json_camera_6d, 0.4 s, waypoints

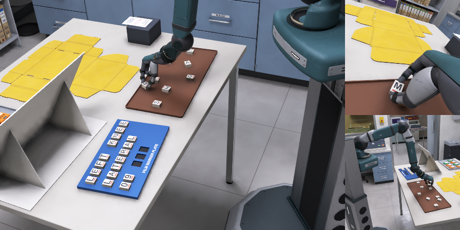R -97 -121 1665, -25 88 40, -59 -47 66, 13, tips 15 26 124, 16 64 125, 7 44 72. Base. Camera 937, -5 -79 -61
{"arm": {"position": [-0.097, -0.121, 1.665], "rotation": [-0.764, 0.071, -0.641, -0.593, -0.467, 0.655], "gripper": 0.013, "thumb": [0.015, 0.026, 0.124], "index": [0.016, 0.064, 0.125], "middle": [0.007, 0.044, 0.072]}, "base": [0.000, 0.000, 0.000]}

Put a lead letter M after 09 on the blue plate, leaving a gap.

{"arm": {"position": [-0.098, -0.106, 1.613], "rotation": [-0.764, 0.070, -0.642, -0.594, -0.467, 0.655], "gripper": 0.000, "thumb": [0.016, 0.039, 0.121], "index": [0.018, 0.051, 0.121], "middle": [0.007, 0.044, 0.067]}, "base": [0.000, 0.000, 0.001]}
